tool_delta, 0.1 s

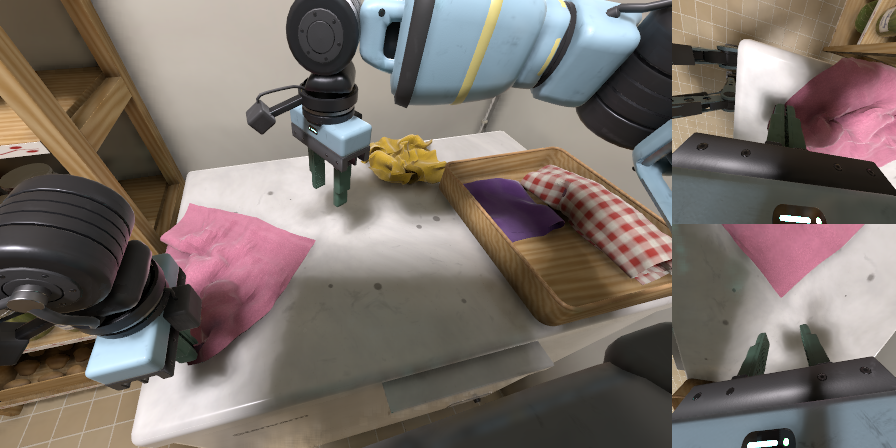R -11 279 327, -1 100 -1, -63 0 78, 44. L -185 352 111, 0 100 -1, -25 1 97, 2. Base. Camera 391, 0 74 67, 100 0 0

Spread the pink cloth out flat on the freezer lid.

R513506511499500485500 L500500500500500500498 B500500500
